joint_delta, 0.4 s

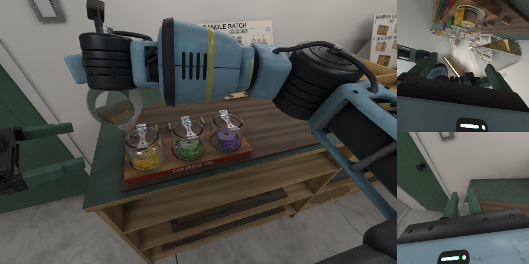R joints 130 7 -87 87 31 -64 76, 670 98 252, 90 32 -30, 34 -94 -1, 22. L joints 112 73 -81 125 -48 23 -45, 487 151 173, 36 -90 -25, 93 37 0, 108. Torso joints 357. Base. Head -16 42. Camera 212 -23 404, 71 -20 -68, -28 -96 0

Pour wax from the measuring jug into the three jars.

R494516500544444486534478 L500500500501500500500500 E501500
